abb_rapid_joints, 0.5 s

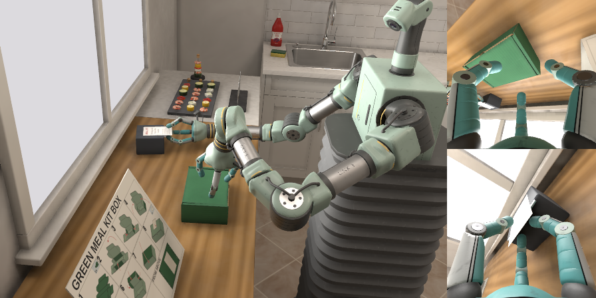R joints 34 18 -1 46 -62 29 -119, 757 -351 951, 98 20 0, 0 0 -100, 31, tips 0 -24 146, 20 12 146, -20 12 147. L joints 63 33 -53 104 111 -120 11, 536 133 1045, 18 -25 -95, 0 97 -25, 75, tips 0 50 147, 38 -22 147, -36 -21 147. Torso joints 467. Base. Camera 456 1244 1765, 4 -88 -48, -100 -8 5
T_ROB_R: MoveAbsJ [33.9,18.5,-0.7,46.2,-62.3,29.3,-118.5], vmax, fine, tool0;
T_ROB_R: g_MoveTo 31.4;
T_ROB_R: Set_thumb [0.0,-23.9,146.5];
T_ROB_R: Set_index [20.3,11.9,146.2];
T_ROB_R: Set_middle [-20.4,12.2,146.8];
T_ROB_L: MoveAbsJ [63.1,33.3,-52.9,103.8,110.8,-119.7,10.6], vmax, fine, tool0;
T_ROB_L: g_MoveTo 75.1;
T_ROB_L: Set_thumb [0.0,50.2,146.6];
T_ROB_L: Set_index [38.5,-21.9,146.9];
T_ROB_L: Set_middle [-36.4,-21.2,146.5];
Set_torso [467.2];
Set_base [0.0,0.0,0.0];

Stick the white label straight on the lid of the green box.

T_ROB_R: MoveAbsJ [33.9,18.6,-0.9,46.3,-62.3,29.1,-118.3], vmax, fine, tool0;
T_ROB_R: g_MoveTo 31.6;
T_ROB_R: Set_thumb [0.0,-24.1,146.6];
T_ROB_R: Set_index [20.5,12.1,146.3];
T_ROB_R: Set_middle [-20.6,12.4,146.9];
T_ROB_L: MoveAbsJ [63.1,33.2,-52.9,103.7,110.7,-119.7,10.6], vmax, fine, tool0;
T_ROB_L: g_MoveTo 33.2;
T_ROB_L: Set_thumb [0.0,28.1,146.7];
T_ROB_L: Set_index [18.1,-10.6,147.0];
T_ROB_L: Set_middle [-17.7,-10.0,146.6];
Set_base [-0.1,-0.1,0.0];
